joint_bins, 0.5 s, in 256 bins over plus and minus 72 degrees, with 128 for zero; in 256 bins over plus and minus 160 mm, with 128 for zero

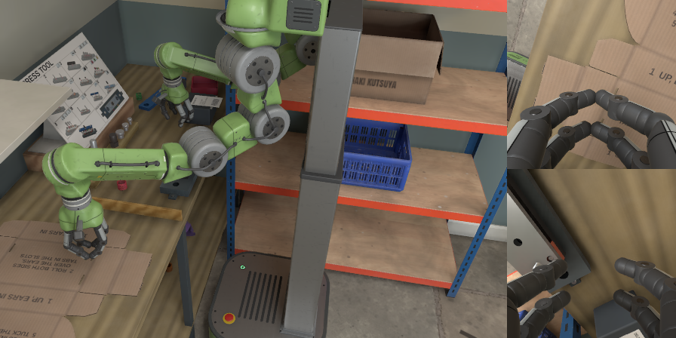R joints -9 -46 86 66 41 -135 84, 400 -184 126, 2 -15 -99, 89 -45 9, 46, tips 18 -31 147, 18 31 146, -18 31 147, -18 -31 147. L joints 40 -17 79 47 126 140 -70, 400 467 150, 0 0 -100, 91 41 0, 0, tips 18 10 146, 18 -3 146, -18 -6 146, -18 7 146. Torso joints 761. Base. Camera -97 1131 985, 13 -78 -62, -98 -19 3

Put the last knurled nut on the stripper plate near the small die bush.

152 156 108 121 111 138 73 93 128 128 128 128 128 128 128 128 128 128 128 128 128 128 128 128 128 128 128 0 128 128 128 128 128 128 128 128 128 128 128 128 128 128 128 128
